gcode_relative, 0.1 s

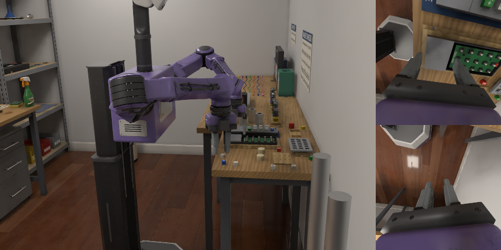R 380 -246 142, 0 0 -100, 92 38 0, 28. L 388 217 60, 1 0 -100, 100 3 1, 74. Base. Camera 524 -1441 589, -20 94 -29, 98 20 -3

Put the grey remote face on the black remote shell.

T2 G91 G1 X15.8 Y-2.3 Z3.9
